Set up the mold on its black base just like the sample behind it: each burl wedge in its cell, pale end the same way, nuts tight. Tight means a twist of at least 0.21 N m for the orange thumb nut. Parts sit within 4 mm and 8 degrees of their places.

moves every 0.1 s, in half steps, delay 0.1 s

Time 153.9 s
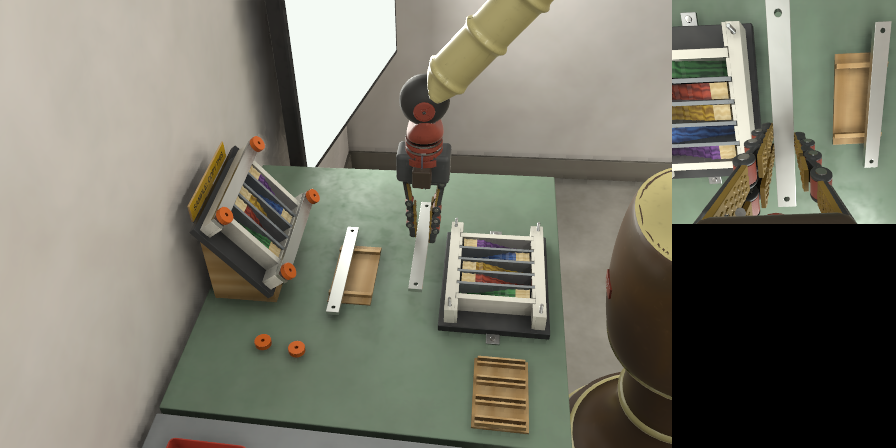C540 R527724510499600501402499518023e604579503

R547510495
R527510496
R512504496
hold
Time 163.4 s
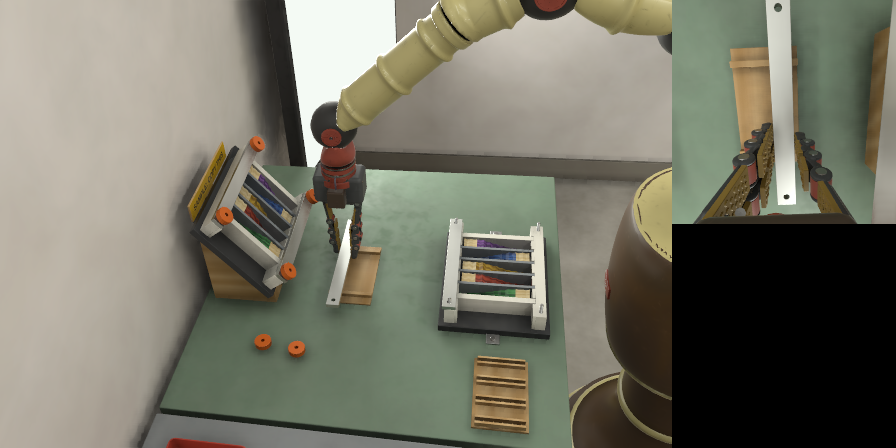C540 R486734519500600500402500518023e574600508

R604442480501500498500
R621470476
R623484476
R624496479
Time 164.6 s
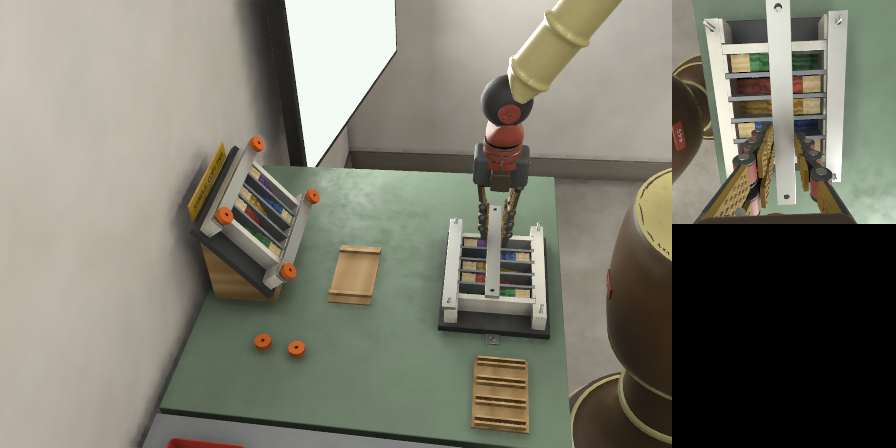C540 R560724505499600501402499518023e628571500

R573510487
R543512495
R526512499
R513504501
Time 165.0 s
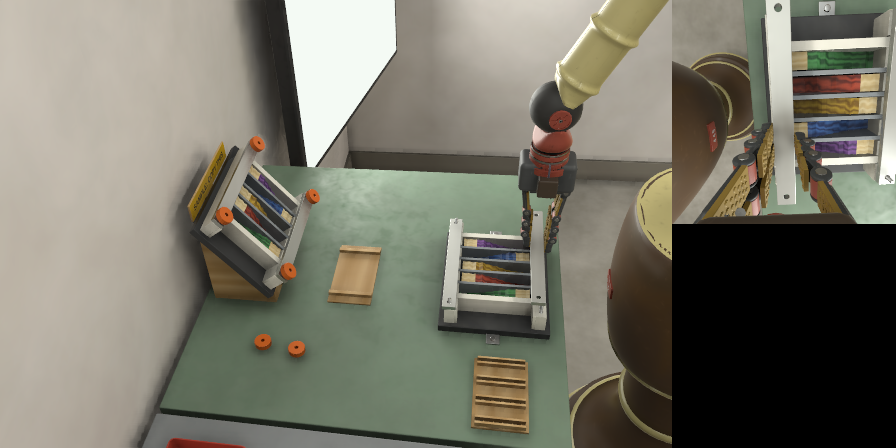C540 R574727502500600501402500518023e633571499

hold
hold
hold
hold
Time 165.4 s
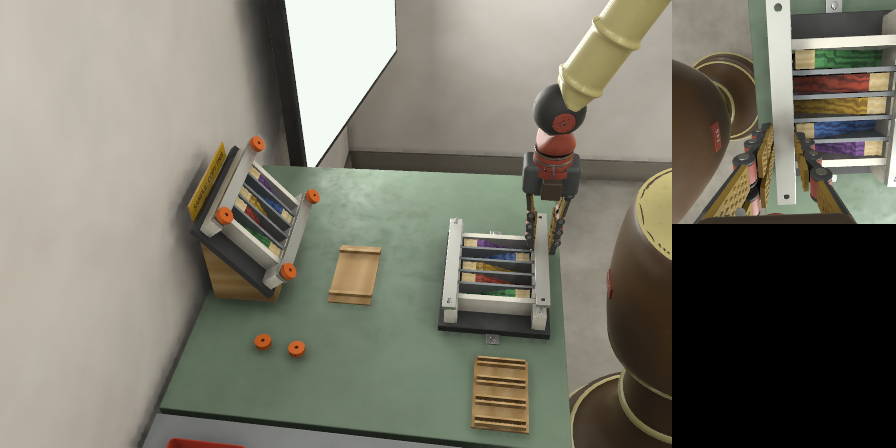C540 R575727502501600501402500518023e633571499

R499498504
R498500506
R500504504
R501506503
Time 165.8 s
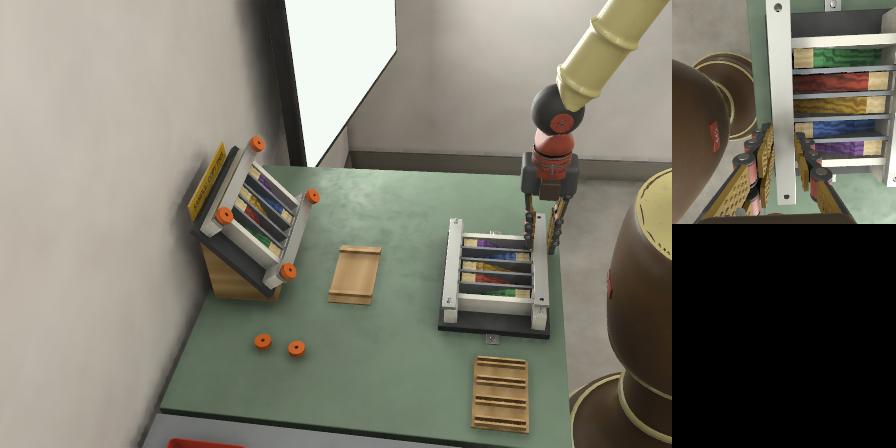C540 R574728503501600501402500518023e632571499

R502506501
R503506503
R503508503
R499510502
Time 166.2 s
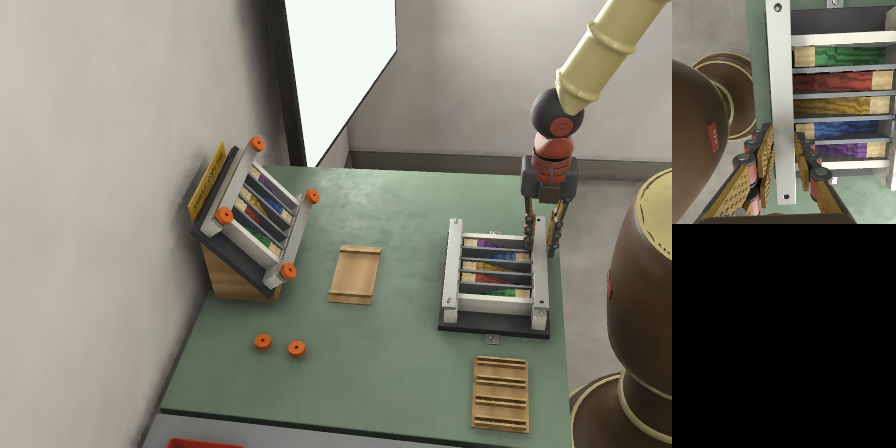C540 R575730503501600501402500518023e630572499

R499510502
R499508502
R499506502
R499506502
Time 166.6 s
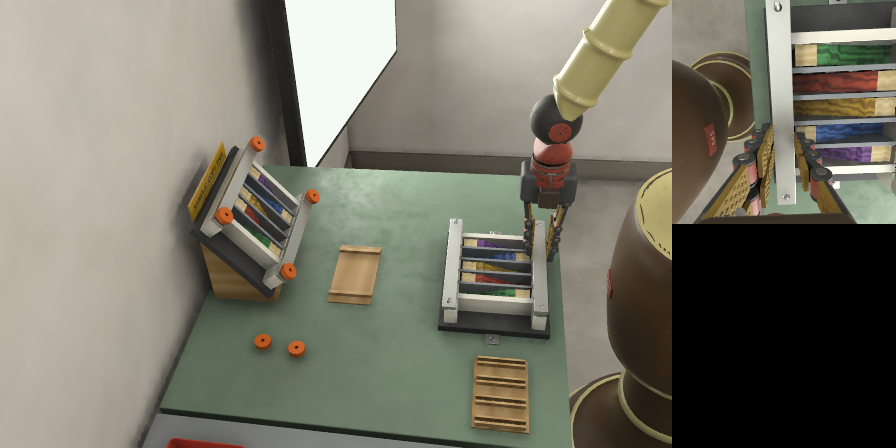C540 R575733503501600501402501518023e628573500

hold
R499500502
hold
hold
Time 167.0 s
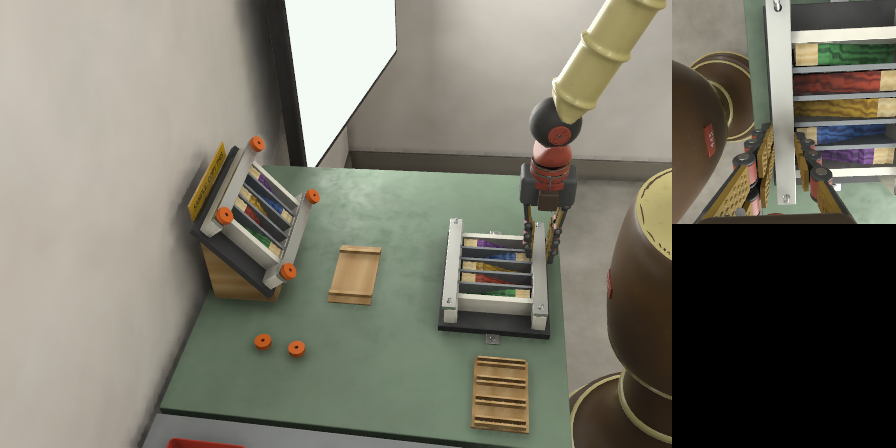C540 R575734503501600501402500518023e627573500

R502496501
hold
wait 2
R501498503500500500515
R501498503500500500505
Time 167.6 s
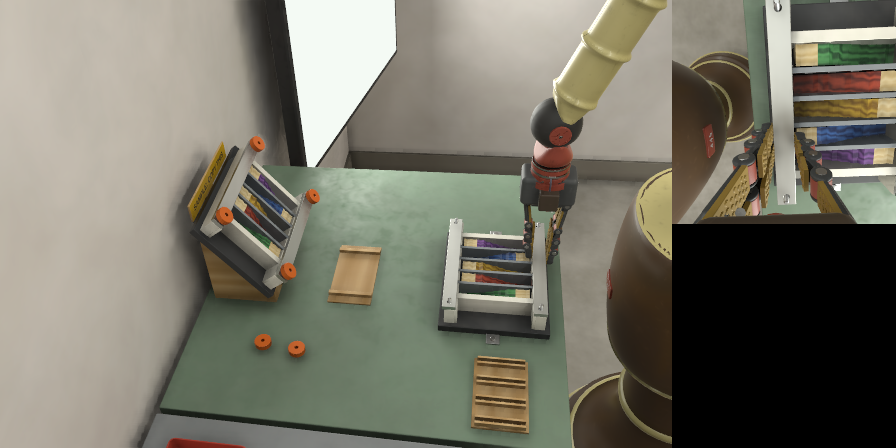C540 R575734503501600501402500518023e627573500

hold
hold
hold
hold
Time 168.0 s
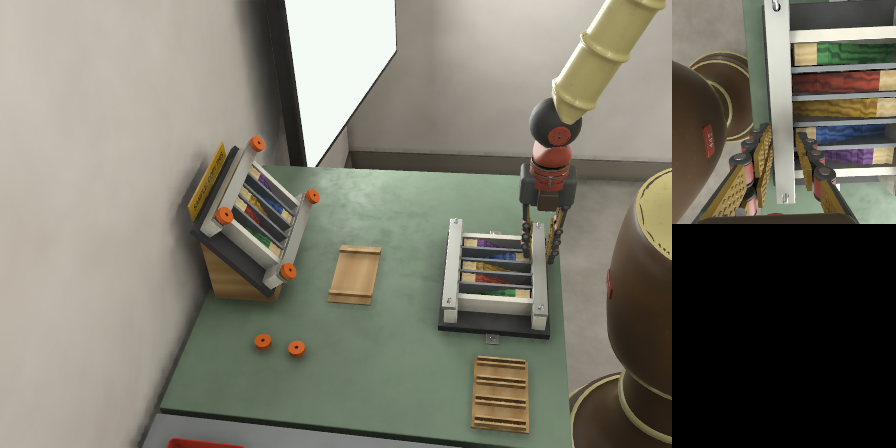C540 R574734503501600501402500518028e627573500

R500480500500498500521
R488466498500494500500
R454466487499484502500
R418478473500476500500
R390488462500468500500
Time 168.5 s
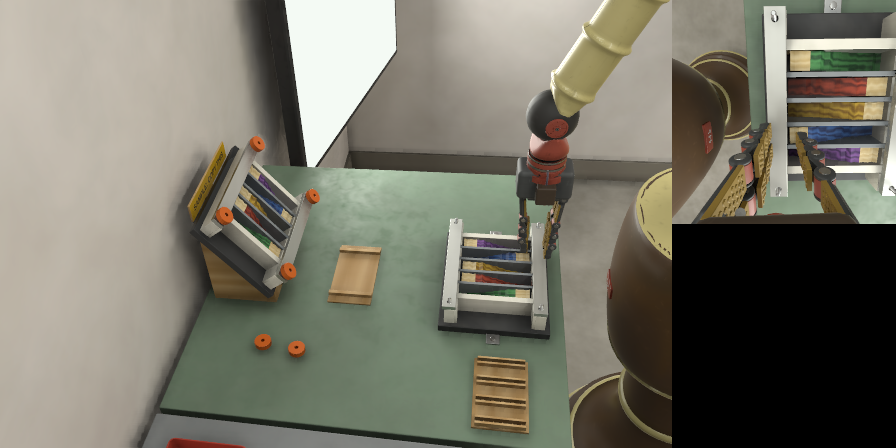C540 R568729501500600501400500510032e625573498

R379494458500464500500
R381494459498462499500
R382492461497462501500
R383492459499464504500
